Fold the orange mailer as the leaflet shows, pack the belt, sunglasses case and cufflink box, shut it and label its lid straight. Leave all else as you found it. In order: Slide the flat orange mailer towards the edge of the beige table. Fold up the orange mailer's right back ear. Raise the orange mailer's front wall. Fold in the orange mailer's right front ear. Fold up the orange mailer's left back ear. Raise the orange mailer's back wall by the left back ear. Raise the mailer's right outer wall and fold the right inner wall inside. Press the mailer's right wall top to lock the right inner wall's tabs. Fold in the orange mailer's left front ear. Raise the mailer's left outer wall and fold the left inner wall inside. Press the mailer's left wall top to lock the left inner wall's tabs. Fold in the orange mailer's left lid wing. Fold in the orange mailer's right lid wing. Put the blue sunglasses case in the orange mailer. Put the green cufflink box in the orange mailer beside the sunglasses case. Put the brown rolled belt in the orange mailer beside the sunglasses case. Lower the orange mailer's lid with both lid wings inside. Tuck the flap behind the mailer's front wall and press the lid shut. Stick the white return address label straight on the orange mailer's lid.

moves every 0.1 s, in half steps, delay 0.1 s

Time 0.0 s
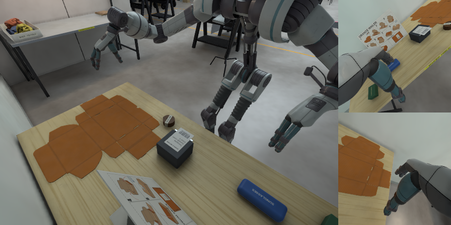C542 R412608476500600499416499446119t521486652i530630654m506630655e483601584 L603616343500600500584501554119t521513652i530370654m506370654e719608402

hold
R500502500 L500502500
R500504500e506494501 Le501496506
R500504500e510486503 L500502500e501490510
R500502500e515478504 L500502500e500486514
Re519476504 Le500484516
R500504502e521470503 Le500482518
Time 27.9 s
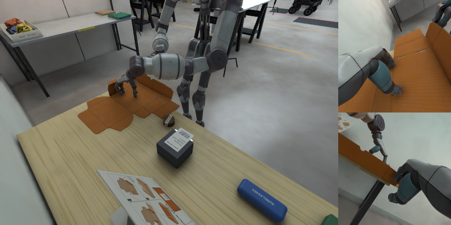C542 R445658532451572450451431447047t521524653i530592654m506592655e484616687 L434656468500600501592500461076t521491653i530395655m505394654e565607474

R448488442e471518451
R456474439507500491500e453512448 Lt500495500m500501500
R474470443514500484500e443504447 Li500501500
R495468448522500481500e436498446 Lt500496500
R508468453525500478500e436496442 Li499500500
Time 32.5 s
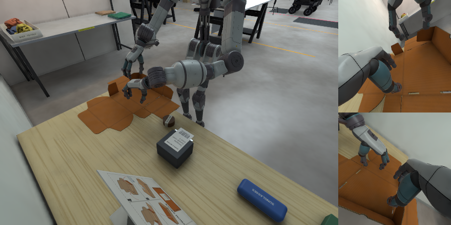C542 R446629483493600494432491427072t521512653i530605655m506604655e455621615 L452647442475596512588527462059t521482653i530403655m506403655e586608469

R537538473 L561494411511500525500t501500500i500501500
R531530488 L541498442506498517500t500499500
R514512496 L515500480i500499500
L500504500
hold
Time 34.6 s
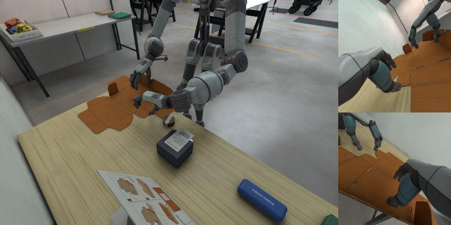C542 R455647478484597485433478429072t521512653i530604655m506604655e465627617 L467647419454586521579551466056t521480653i530404655m506404655e593609469

R497526494e498498502 L502508498
R495544493e501500504 L500510500
R495538495 L500514502
R497520496 L500516502
R496514499 L502512498
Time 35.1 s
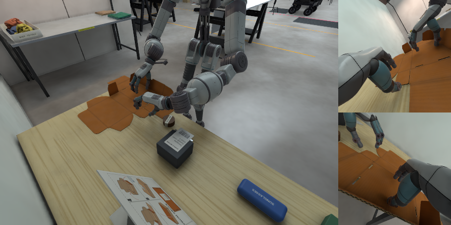C542 R455653477484598485433478429072t521511653i530604655m506604655e465627618 L467649419454586521579550466056t521480653i530404655m506404655e592609470

R498514498 L502512498
L500510500
R498510498t500502500 L494504503
L482502515
R498512498500500500500i501500500 L471502526e492504503
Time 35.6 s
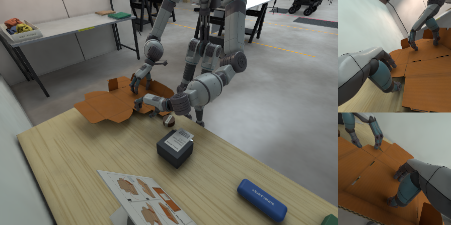C542 R455654476485598485433479429073t521510653i529604655m506604654e465627617 L467651419454586521579550466056t521480653i530404655m506404655e591609470

R494516497509500493500t501503501 L473502524
R491522493518500485500 L481496513
R491526491524500481500 L485488508
R491530491522500481500i500499500 L485480508500500498500
R493528495515500488500t501503500 L474464518497500492500
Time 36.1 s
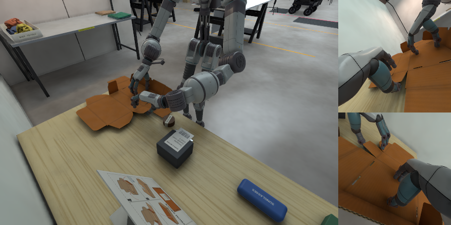C542 R454655476495600496432494427073t521511653i530605655m506604654e464625611 L462650425454586521580550466057t520481653i530404655m506404655e590610471

R498526500 L462452529494500487500t502498500
Rt500500499i501502501 L449456541494500485500
Rt500499500 L440472548494500485500
Rt500498500m501501501 L434492551494500485500
Ri501502501 L434512551494500485500
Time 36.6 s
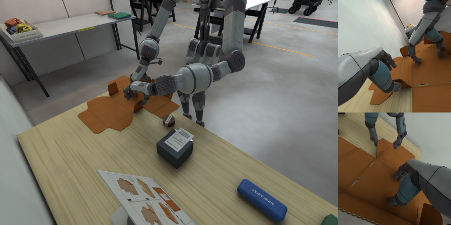C542 R453655475499600500432499427069t522514653i529603654m506604654e463625608 L452641434465592517585539464056t521481653i530404655m506404655e586607468

Rt499497501 L443528544494500489500t501498500
Rt499497500 L454538536
L469546524
Ri501503500m500502500 L480544515t501498500
Rt499496500 L490528503t500498500
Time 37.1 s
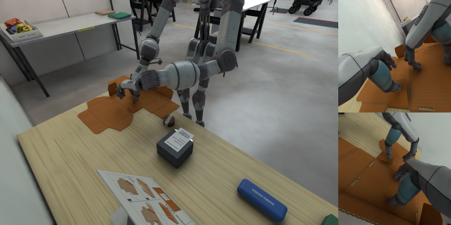C542 R453655475499600500432499427069t522513653i530603655m506604655e463625608 L439649445472595514588531463055t522480653i530404655m506404655e576608471

Rt498496500i501504500 L498510498500502500500t500497500i500502500m500502500
R500526502502498500500t498495500 L516484484497508494500t499495500i500505500m500506500
R500524502500498502500t498494500 L536454465494516487500t500494500i500506500m500507500
R500524502 L552446449494524483500t500493500i500508500m500509500
Rt498494500m499501500 L562470447495526478500t500491500i500509500m500506500e497442448
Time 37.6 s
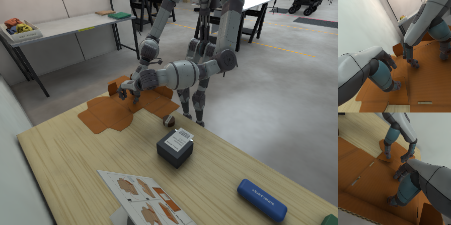C542 R453655475499600499432499427070t522514653i530604655m506605654e463625608 L442647443478597512587525457047t522476653i530408655m506409655e576605468

L549494457503524475500t500491500i500505500m500506500
Rm499501501 L532502466512520472500t500497500i500505500m500506500
Rt498493501i500503501 L521506473518518469500t500497500i500504500
R501524504m500500501 L517504474516516472500i500503499m500501499
L510500483510510483500t500489497i500507498m500503498
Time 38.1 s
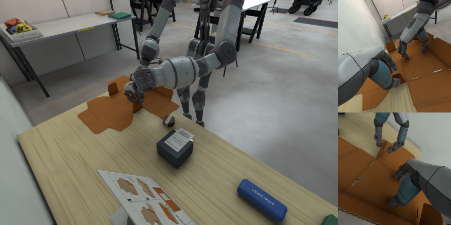C542 R453655475499600500432499427071t522513653i530604655m505605655e463625608 L455644433503598519580509440028t522467653i530418655m506419655e567591459

Rt498492500i500503500 L505500491505504491500t499499500i500501500m500501500
R501526506500500502500t499495500 Lt500497499i500501500m500502500
Rt500501499i500500499m500498499 Lt501494498i500504499m500503499
Rt500506499i500496499m500497499 Lt500502501i500498501m500499501
Rt500509499i500493499m500496499 Lm500498501
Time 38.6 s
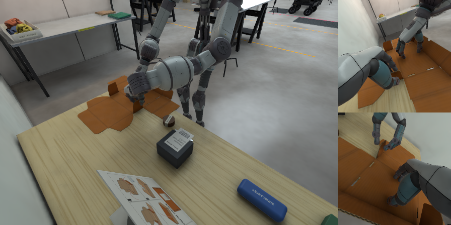C542 R453655475499600499432499427071t521513654i530606655m505605655e463625608 L457644431512596524578506437019t522461652i530422654m506421654e560587458

R501524504t500508500 L496502499t499506502
Rt500504500i500495500m501500500 L496502497i500499500
Rt500502500i500498500 L496502497
Rt500500501m500502500
hold
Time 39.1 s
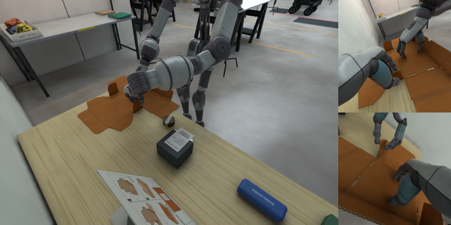C542 R454655475499600500432499427068t521514653i530603654m506602654e463625608 L456643431512596524578506437024t521464653i530420655m506419655e560587458

Rt500500501i500500501
Rt500499500 L498506500
L496508501
Ri500501500m500501501 L494510499t500497500i500503500m500504500
Lt500495500i500504500m500506500
Rt500499500 L498504498t500495500i500504500
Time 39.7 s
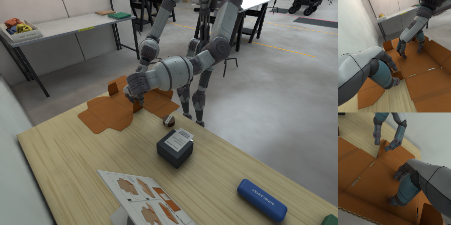C542 R454655475499600499432499427068t521514653i530602655m506603654e463625608 L456644432512596524578506437023t521464653i530420654m506420655e559587458

Lt500495500i500505500m500506500
Lt500496500i500505500m500506500
Lt500496500i500505500m500506500
Lt500496500i500505500m500506500
Lt500496500i500505500m500506500
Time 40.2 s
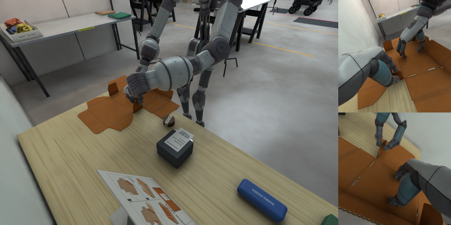C542 R454655475499600499432499427069t521514653i530602655m506604654e463625608 L456644432512596524578506437008t521457653i530427655m506430655e559587458

Lt500496500i500505500
Lt500501500i500505500m500501499
Lt501490497i500505498m501505498
Lt502479492i499511495m501508496
Lt504468486i499517491m501512494
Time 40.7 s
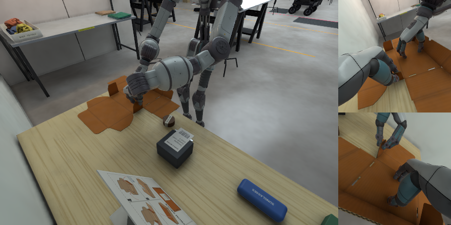C542 R454655475499600499432499427069t521514653i530602655m506604654e463625608 L456644432512596524578506437001t521455653i530435655m506433655e559587458

hold
L502500502495500505500t504471488m501513494
L509496509484498514500
L516494516475498524500
L521494519473500526500
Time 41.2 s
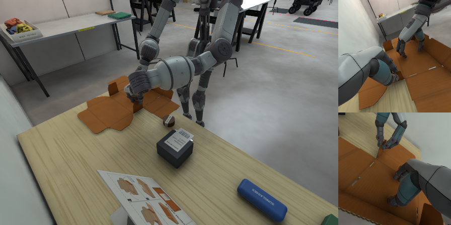C542 R453655475499600499432499427069t522513653i530602654m506603654e463625608 L456644432507598518577506437000t522452653i530435653m507433655e565590458

L521496519473500526500
L519498520473500528500
L519502522473500528500
L519504522473500526500
L519506522473500526500e583524519
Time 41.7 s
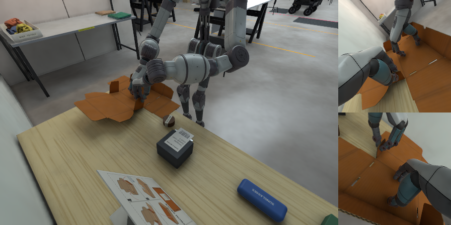C542 R454655475499600499432499427069t521513653i530602654m506603654e463625609 L460643436483598492576508435000t522452653i530435653m507433656e589599461

L519508522471500528500
L521510521471500528500
L519512522471500528500i499516493m500514492
L521516521475502524500
L524522527482502517500
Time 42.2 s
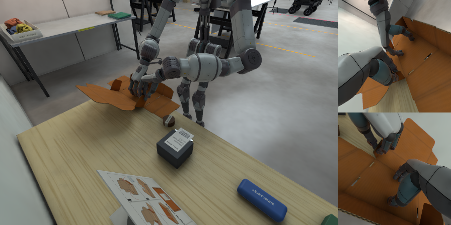C542 R454655475499600499432499427069t521513653i530602654m506603654e463625608 L464643441461586468574509433000t522452653i530435653m507433656e610606467

L524528525495500507500
L521530521509500493500
L516534516520500481500
L510536511525500475500
L507536507525500476500t507471488i498515493m500512495
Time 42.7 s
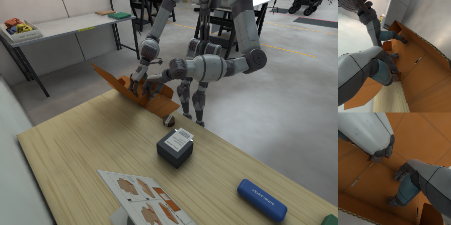C542 R454655475499600499432499427069t521513653i530602654m506603654e463625608 L470647446458584467573509432000t520452653i531436653m507434654e617607470

hold
hold
L499518496505498493500t509471488
hold
L499516496
